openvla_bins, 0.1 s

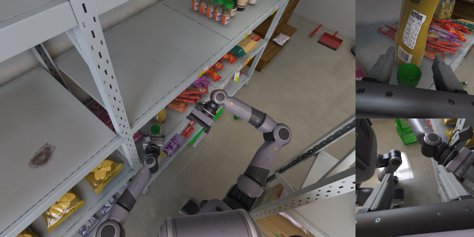R 42 79 839, -59 80 10, -74 -59 33, 75. L -110 41 1007, 2 -76 65, 100 5 2, 66. Camera 1023, 6 -53 -84

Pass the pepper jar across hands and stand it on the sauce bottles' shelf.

128 128 128 128 128 128 203 127 130 134 128 128 129 179
